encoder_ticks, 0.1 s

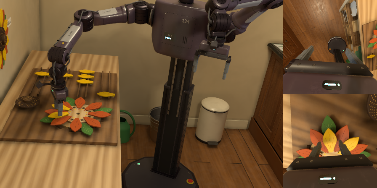R joints 78 53 -98 63 -71 1 -37, 538 -426 81, 0 0 -100, -68 -74 0, 58. L joints -26 143 43 106 -77 44 144, 454 235 422, 0 0 -100, 0 -100 0, 110. Torso joints 861. Base. Camera 1788 412 980, -84 -29 -46, -37 92 10
2936,2647,934,2761,1241,2062,1632,58,1748,3679,2537,3257,1174,2553,3685,110,861,0,0,2048

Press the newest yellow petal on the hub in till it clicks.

2934,2673,943,2824,1235,2044,1664,18,1748,3679,2537,3256,1175,2553,3684,110,861,0,0,2048
